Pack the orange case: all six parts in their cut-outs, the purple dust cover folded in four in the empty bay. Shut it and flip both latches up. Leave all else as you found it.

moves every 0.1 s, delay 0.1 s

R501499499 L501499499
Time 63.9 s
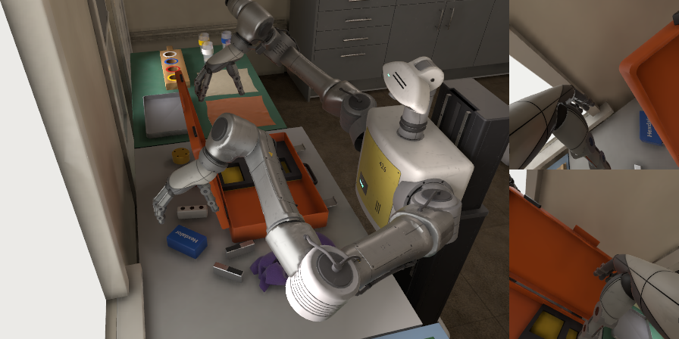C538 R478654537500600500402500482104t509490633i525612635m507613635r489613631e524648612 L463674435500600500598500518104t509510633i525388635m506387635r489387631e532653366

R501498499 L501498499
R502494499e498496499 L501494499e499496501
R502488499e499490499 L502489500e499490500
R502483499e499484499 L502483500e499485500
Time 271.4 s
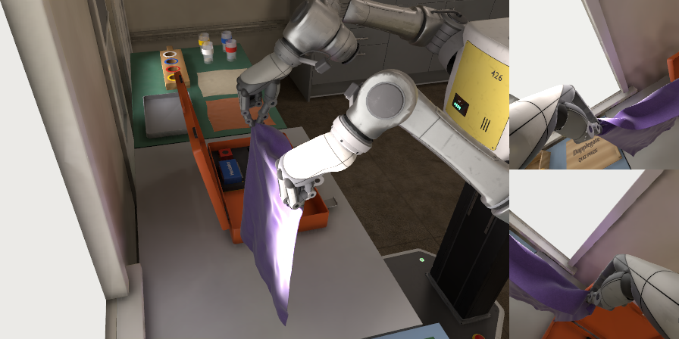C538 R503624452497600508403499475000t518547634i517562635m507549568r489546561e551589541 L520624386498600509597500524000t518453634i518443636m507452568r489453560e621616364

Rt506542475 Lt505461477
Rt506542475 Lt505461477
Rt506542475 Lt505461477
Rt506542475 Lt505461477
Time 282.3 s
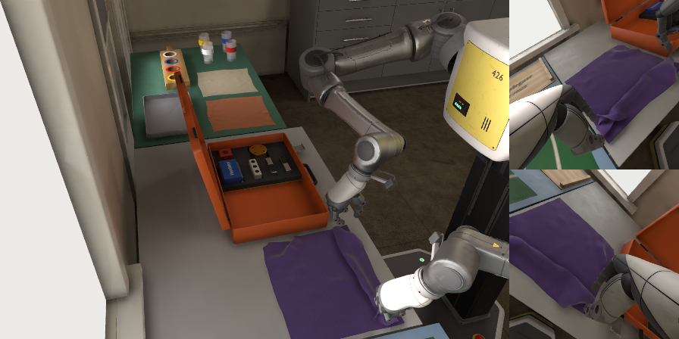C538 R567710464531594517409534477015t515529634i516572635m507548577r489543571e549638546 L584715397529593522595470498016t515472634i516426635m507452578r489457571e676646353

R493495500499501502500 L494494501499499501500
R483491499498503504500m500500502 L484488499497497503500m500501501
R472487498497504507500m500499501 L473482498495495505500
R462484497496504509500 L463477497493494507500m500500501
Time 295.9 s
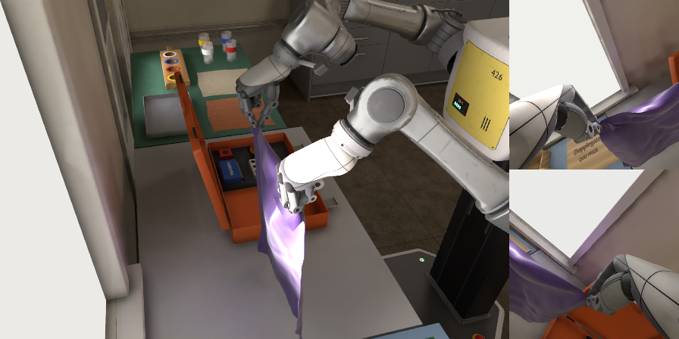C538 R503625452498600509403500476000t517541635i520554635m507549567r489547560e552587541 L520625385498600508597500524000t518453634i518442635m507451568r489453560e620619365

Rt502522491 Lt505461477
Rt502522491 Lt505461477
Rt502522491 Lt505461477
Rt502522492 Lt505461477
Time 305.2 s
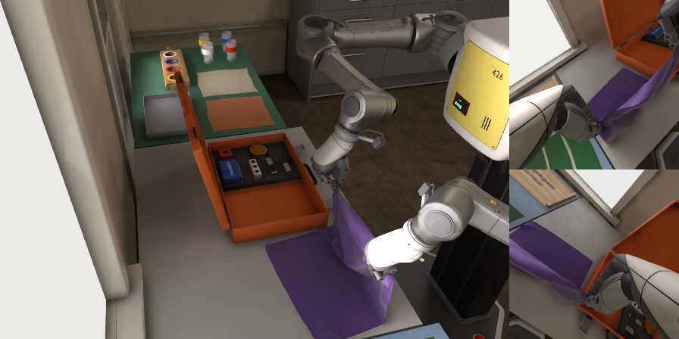C538 R554683468527595518408531476000t517541635i520554635m507549567r489547560e546617553 L572686401527594521596472502000t518452633i518441636m507451568r489453560e664643353

R471525492501497512500t504529487i504475487e501512488 L486520498493489508500t505462477
R470526491500496513500t504533485i505472485e502512487 L485520497493488509500t505462477
R469526491500496513500t505537482i507469482 L485520497493487509500t505462477
R471525492500496513500t506541479i508466479 L484519497493489510500t505462477
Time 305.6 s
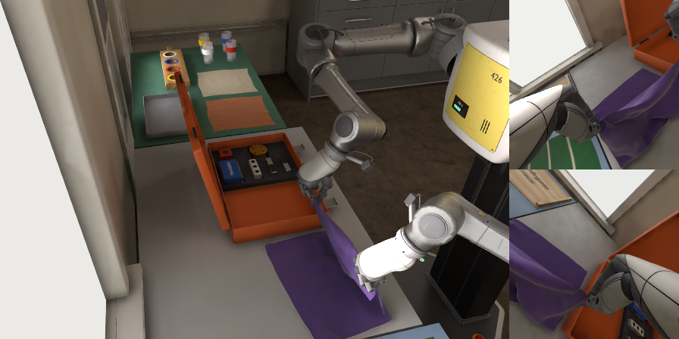C538 R541694464511597520406517472000t517541635i518553635m507549567r489547560e547622548 L566695399514598516597483519000t518452633i517441636m507451568r489453560e663653355

R475527493499497512500t506544475i508463475 L483523497494492510500t505462477
R476524492498498511500t506544475 L481522495496495510500t505462477
R477524492497500511500t506544475 L480523493497498510500t505462477
R478525492497500511500t506544475i508463475 L479524492497499510500t505462477
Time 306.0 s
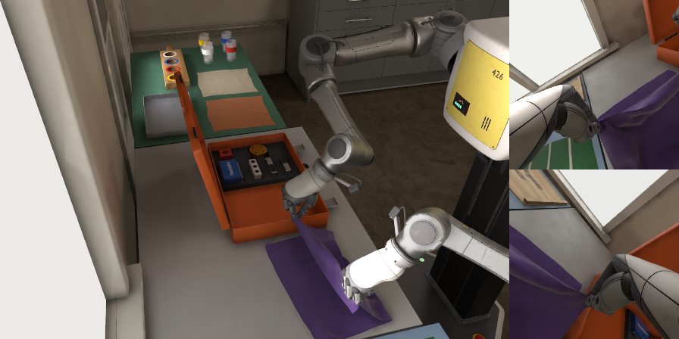C538 R529704460495598521405502468000t517541635i519552635m507549567r489547560e548629544 L557704396499600510595498532000t518452633i517441636m507451568r489453560e662664361

R479525493497500511500t506544475e505519489 L478524492497500511500t505462477
R481524493496500510500t506544475 L479523492497500511500t505462477
R484524494497500510500t506544475 L483523493497500511500t505462477
R489522496497500509500t506544475 L488521496497500509500t505462477
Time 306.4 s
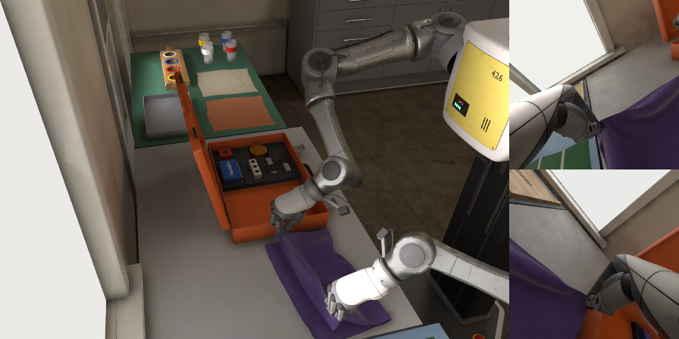C538 R519715456481597517406487468000t517541635i519552634m507549567r489547560e550637539 L547714392485599506594512532000t518452634i517441636m507451568r489453560e662674366

R496518499t506544475 L496519499t505462477
R501515502t506544475 L503517502t505462477
R504513502t506542477i508465477 L507515503t505462477
R506512503t505535483i506472484e503507497 L508514504t505462477
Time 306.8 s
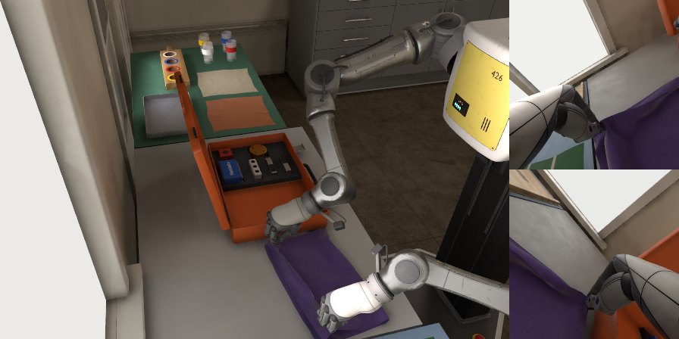C538 R516723454474595515407479469000t517541635i519552634m507549567r489547560e552644538 L544721391478597504593520531000t518453634i517441636m507451568r489453560e664681371

R506510503t503528489i504479490m500500499r500500499 L507512503t505462477
R504507503t503523491i503483492 L505509502t505462477
Rt503524491 Lt505462477
Rt503524491m500500501r500500501 L501499502t505462477
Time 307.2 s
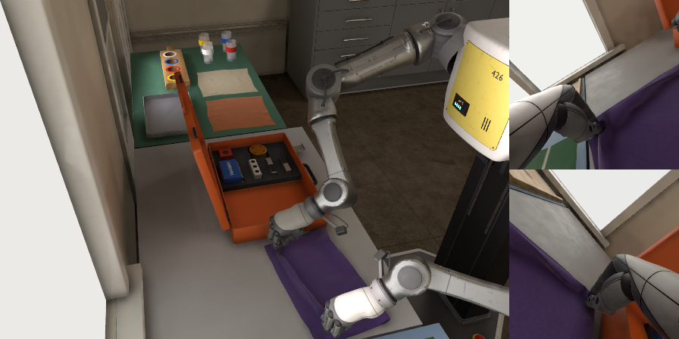C538 R518728455473595515407479469000t517540635i519552635m507549566r489547559e553647537 L547728392478597504593520531000t518453634i517441636m507451568r489453560e667684373

Rt503524491 Lt505462477
Rt503524491 Lt505462477
R501499501t503524491 Lt505462477
Rt502523492i502484493m500499501r500499501 Lt505464479i509538477r500501500
Rt501511495i500496497m500498504r500498504 Lt502481490i505523488m500500502r500502504
R501498501t499495498i498512500m500498509r500497507 Lt498506499i500498498m500502506r500501505
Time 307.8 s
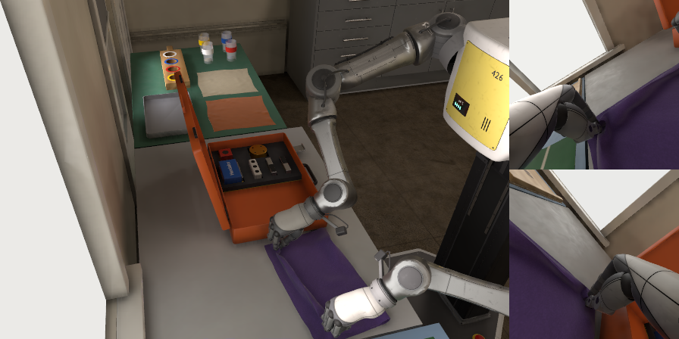C538 R518728455473595515407479469000t517540635i519553635m507549568r489547561e553647537 L547728392478597504593520531000t518453634i517441636m507451568r489453560e667684373

Rt498488499i497521501m499501508r500499506 Lt497519501i499486500m500502511r500503508
Rt498486500i498521501m500499504r500499506 Lt497521501i499484500r500501506
R500499501t498490501i498513501m500500502r500499505 Lt497518501r500501505
Ri499503500m500500502 Lt499506500i499495500m499500502r500500503
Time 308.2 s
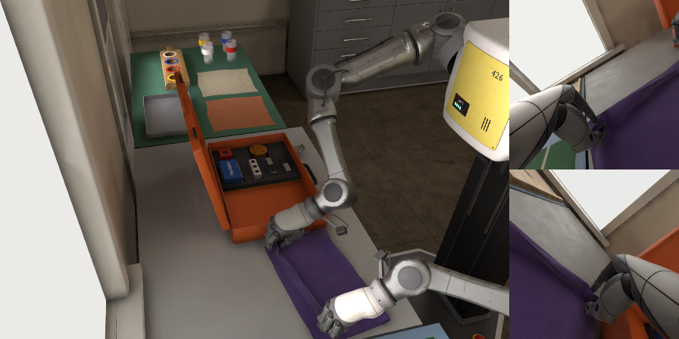C538 R518728455473595515407479469012t515531634i517571636m507548576r489545567e553647537 L547728392478597504593520531009t516467634i517431635m507454578r489456568e667684373

Ri500499500m500500502
Rm500500502 L501498501t501498500i500501500
Rt500501500m500500502 Li500501500m500499501
R501498501m500500502 L500497501
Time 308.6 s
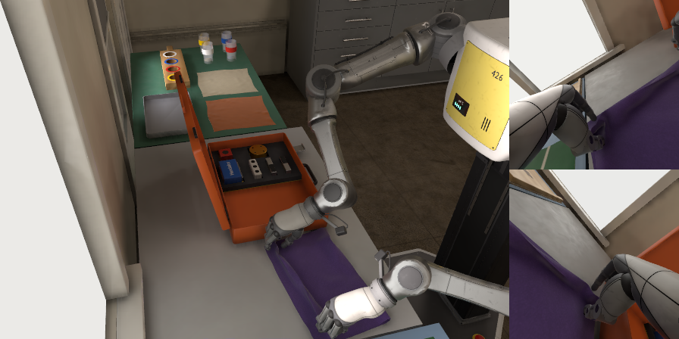C538 R518728455473595515407479469018t515527635i516574636m507547578r489543571e553647537 L547728392477597504593520531017t515473634i516425635m506454580r489456571e667684373

hold
R501497501
L501498501
R500496501 L501495501
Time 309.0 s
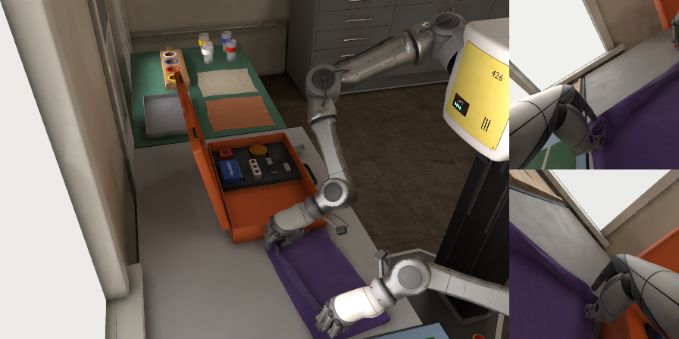C538 R518728455473595515407479469017t515528635i516574636m507547580r489543571e553647537 L547728392478597504593520531017t515473634i516426635m507453580r489456571e667684373

R499493501 L500491500
R498486500 L498485501e493492494
R497476498 L497475503e491488492
R498472495500498499500t500498500i500501500 L498471507500502500500e491485490
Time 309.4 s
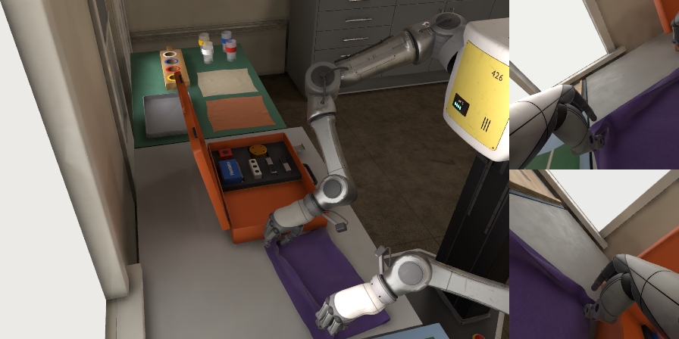C538 R517724455473595515407479469017t515528635i517574636m507547580r489543571e553645538 L546723392477597504593520531017t515473634i516426635m507453580r489456571e666682372

R502479491500492497500t499494500i500505500 L503479513499508498500
R505488487500487496500t499491500i500508500 L507489518498515497500
R507494485500484495500t499491500i500509500 L509495522497518497500
R508496482499482494500e498491500 L511497525497519497500
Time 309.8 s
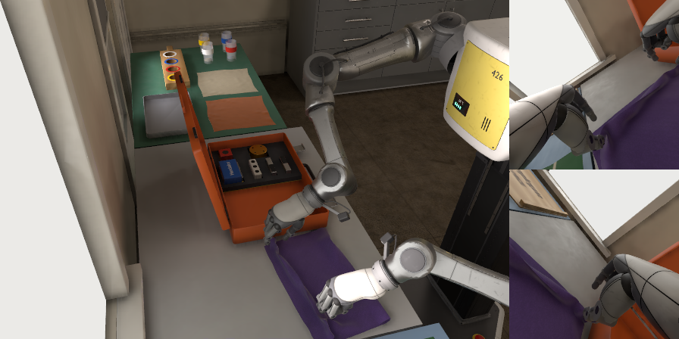C538 R518717451475596512410482459024t514523635i517578636m507547580r489543571e551639538 L547716397480598504596519520017t515473634i516426635m507453580r489456571e664675367

R509498481499482493500e498490498 L512499527498519497500
R510499481499482493500 L513499527498519497500
R511499481499482494500 L513500527498519496500
R510498480499481494500 L513499527498520496500
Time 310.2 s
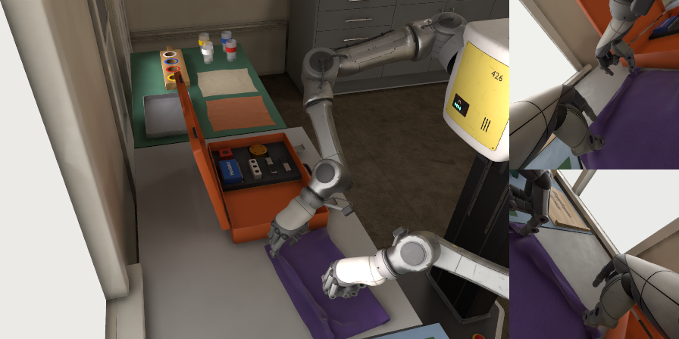C538 R522716441483598506425491435032t513517635i517584636m507547580r489543571e550635538 L552716409486599505598514490017t515473634i516426635m507453580r489456571e663668362

R510499480499481493500 L513499528498520497500
R510499480499482493500 L512499528498519497500
R510499480499482494500e503489485 L512499527498519496500
R510499481499482494500e504485482 L513499527498519496500
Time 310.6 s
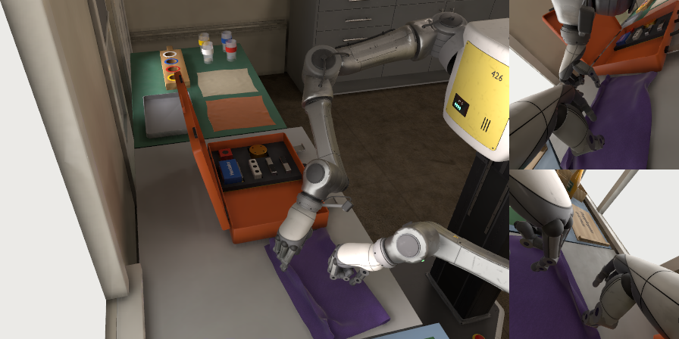C538 R526716432491600502444497417032t513517635i517584636m507547580r489543571e550632535 L558716420492600504592509462017t515473634i516426635m507453580r489456571e659661360

R510499482499483494500 L513499528498519497500
R508499484499486494500 L513499528498519497500
R506498489499490496500 L512499526498518496500
R504498494499494498500 L510499523498516497500
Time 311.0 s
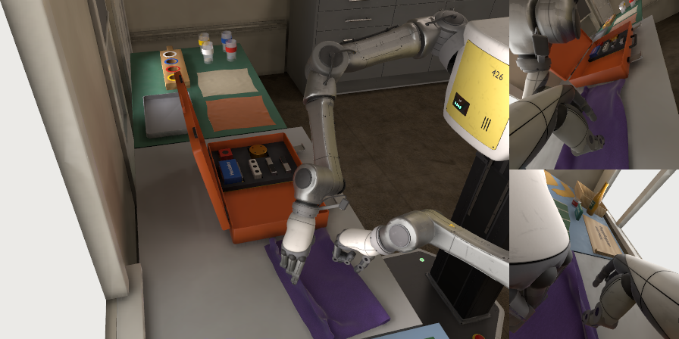C538 R530717424499600500464500407032t513517635i517584636m507547580r489543571e552625527 L563716431497600502579503438017t515473634i516426635m507453580r489456571e652656359

L507499517499512498500
L505499511499507498500
R501498502500500500500 L503499506
hold
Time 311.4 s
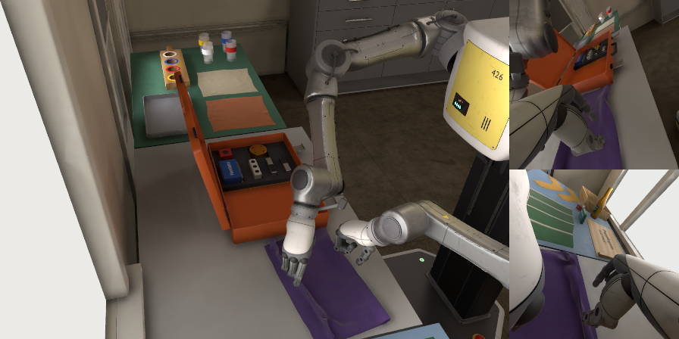C538 R530717423500600500468500405032t513517635i517584636m507547580r489543571e553624524 L565716436500600499569499427017t515473634i516426635m507453580r489456571e646653359

hold
hold
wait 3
R502499502
hold
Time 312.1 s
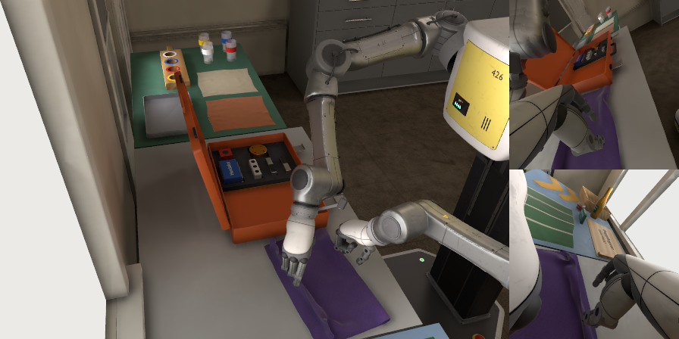C538 R530716423500600500468500405032t513517635i517584636m507547580r489543571e553623524 L566716437501600500569499427017t515473634i516426635m507453580r489456571e646653359

hold
hold
R500505501 L501505501
R500511501 L501511501
R499518501 L500518501
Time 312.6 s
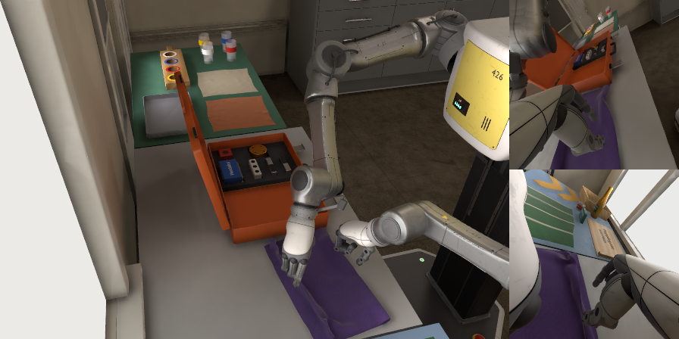C538 R530718423500600500468500405032t513517635i517584636m507547580r489543571e553624524 L566718437501600500569499427017t515473634i516426635m507453580r489456571e646653359

R499522501 L500522501
R500522501 L501521501
R500518501 L501518501
R501514501 L501514501
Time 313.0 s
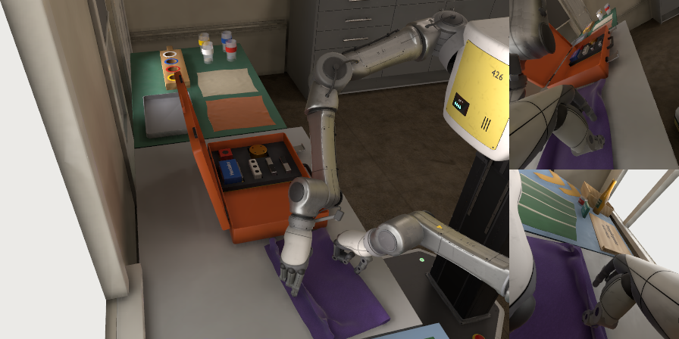C538 R529727423500600500468500405032t513517635i517584636m507547580r489543571e554631522 L565727437501600500569499427017t515473634i516426635m507453580r489456571e647658361

R501511502 L501511502
R501506502 L501506502
Lt500495499i500504499m500500499
L501502500500501500500t501489498i502510498m500500497r500500497
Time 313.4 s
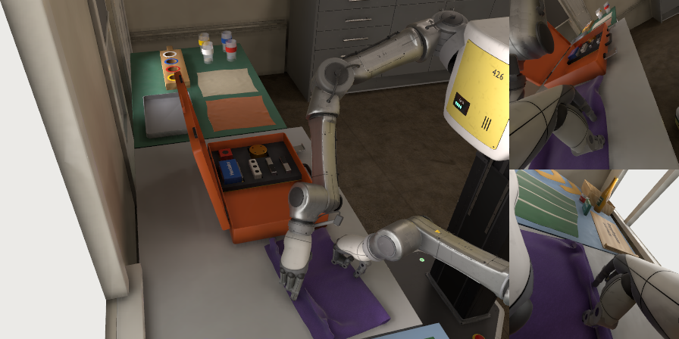C538 R530730423500600500468500405032t513517634i517585636m507547580r489543571e556635521 L566730437500600500569500427017t515473634i516426635m507453580r489456571e647661363

Rt501504500i500498500 Lt502481495i503518495m500500496
Rt501507500i499495500 Lt503471489i505529489r500500497
Lt504467484i506533484m500500497r500500497
Rt501506500i500494500 Lt502473486m500500497r500500497
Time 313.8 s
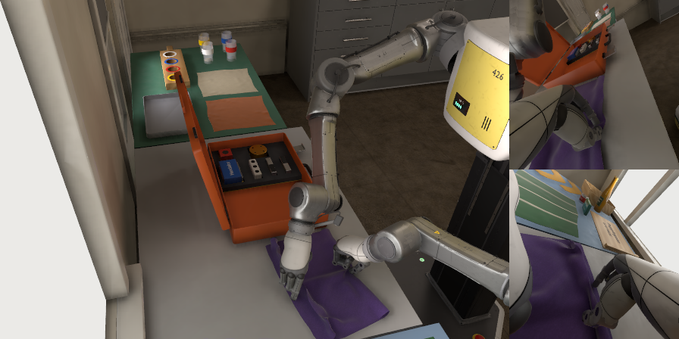C538 R530730423500600500468500405031t513518634i516583636m507547580r489543571e556635521 L566731437500600500568500427000t518456630i522441631m507453576r489456568e647661363

Rt500501500i500493500 Lt502473487i501526486m500500497r500500497
Lt503471485i504527485m500500497r500499497
Ri500493500 Lt503470485i505528485m500500497r500499497
Ri500493500 Lt503470484m500500497r500499497
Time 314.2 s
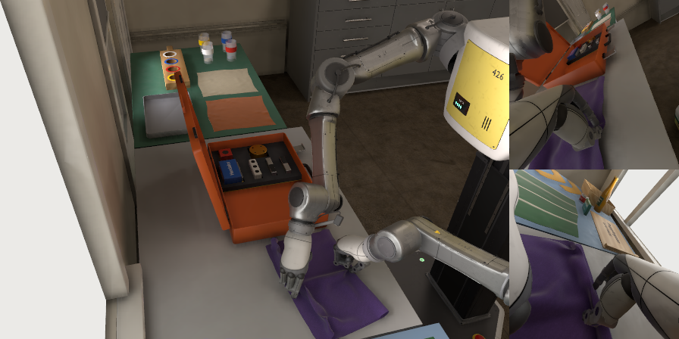C538 R530730423500600500468500405028t513519634i516577636m507547580r489543571e556635521 L566730437500600500568500427000t518457631i519441632m507453573r489456564e647661363

Ri500492500 Lt503469484i505529484m500500497
Ri501492499 Lt504468483i506530483m500499497r500499498
Ri501491499 Lt504467483
Ri501491499 Lt504467482i506531482m500499498r499499499
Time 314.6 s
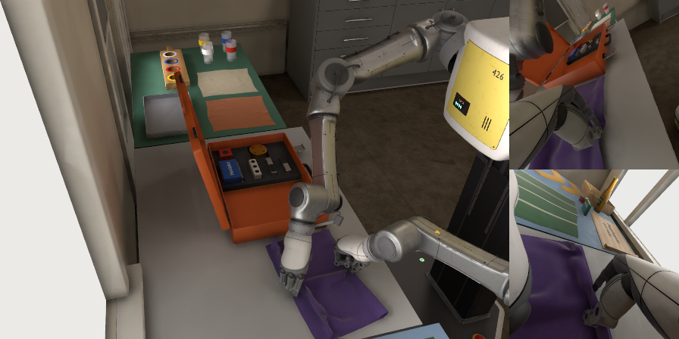C538 R530730422500600500468500405024t513518635i516570636m507547580r489543571e556635521 L566730437500600500568500427000t518457631i518442632m507452569r489455561e647661363

Lt504466482
Ri500495500 Lt504466482
Ri500495500 Lt504465482r500499500
Ri501495500 Lt504465481i506532481
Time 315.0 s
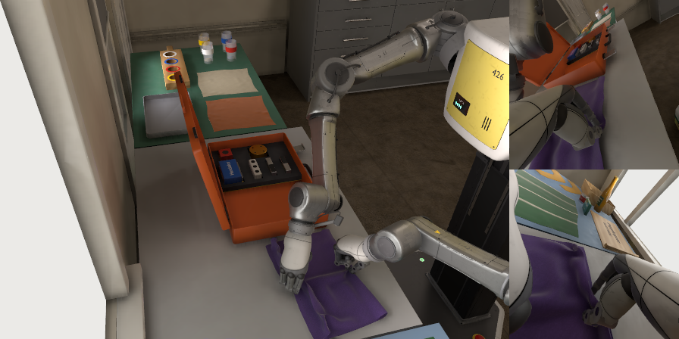C538 R530730423500600501468500405020t513519634i517563636m507547580r489543571e556635521 L566730437500600500568500427000t517457632i518442633m507451568r488454560e647661363

Ri501494500 Lt504465481
Ri501494500 Lt504465481
Ri501494499 Lt504465481
Ri501493498 Lt504465481
